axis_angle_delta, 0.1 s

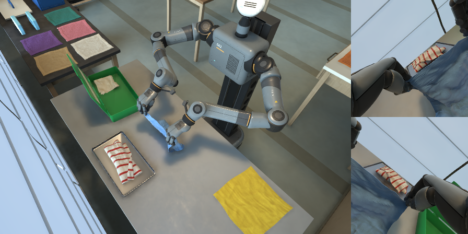R 654 -69 164, 22 1 -98, 98 3 22, 0, tips 14 45 123, 24 50 125, 6 52 126, -13 48 121. L 652 145 154, 20 -2 -98, -98 8 -21, 0, tips 12 -44 123, 24 -48 124, 6 -53 127, -13 -48 121. Base. Camera 1023 589 1106, -40 -45 -80, -77 64 3

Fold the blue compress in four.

right position: 1.8 -0.1 -1.5; rotation: -0.05 -1.00 -0.05 0.1; thumb: 0.8 3.5 -2.0; index: -0.2 -2.4 -1.3; middle: 0.0 -1.5 -0.8; ring: -0.1 0.0 0.0
left position: 1.8 0.0 -1.5; rotation: -0.77 0.12 -0.63 0.1; thumb: 1.0 -3.5 -2.0; index: -0.2 2.1 -1.2; middle: 0.0 1.7 -1.0; ring: 0.0 0.0 0.0
base: 0.0 0.0 0.0
